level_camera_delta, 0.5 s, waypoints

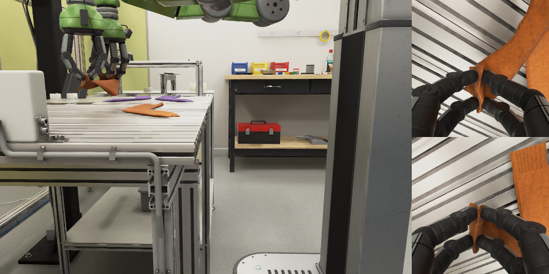R -272 -6 922, 0 100 0, 89 0 -46, 1, tips 19 -9 146, 18 8 146, -18 1 145, -18 -16 145. L -279 -6 746, -1 100 0, 89 1 45, 1, tips 19 7 147, 18 -10 147, -18 -8 147, -18 8 147. Base. Camera 891, 0 19 98, 100 1 0

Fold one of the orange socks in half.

R508489478500420500499t499511495i500484493m500489494r500511496 L555489477500527499499t500489495i500517493m500517492r500483492 B500500500
